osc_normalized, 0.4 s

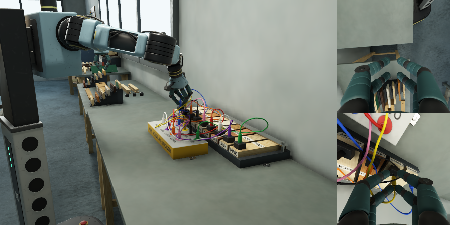R 529 -236 116, 35 7 -93, -21 98 0, 13, tips 19 -15 131, 19 15 131, -19 10 130, -19 -7 129. L 443 365 227, -4 -8 -100, -91 42 0, 14, tips 19 15 131, 19 -15 131, -19 -15 131, -19 15 131. Base. Camera -336 -1176 419, 61 74 -27, 77 -64 -2

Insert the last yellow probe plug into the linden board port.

[-0.002, 0.000, -0.023, 0.000, 0.000, 0.000, 0.76, 0.000, 0.000, 0.000, 0.000, 0.000, 0.000, 0.000, 0.000, 0.000, 0.000, 0.000, 0.000, 0.000, 0.000, 0.000, 0.000, 0.000, 0.000, 0.76, 0.000, 0.000, 0.000, 0.000, 0.000, 0.000, 0.000, 0.000, 0.000, 0.000, 0.000, 0.000, 0.000, 0.000, 0.000]
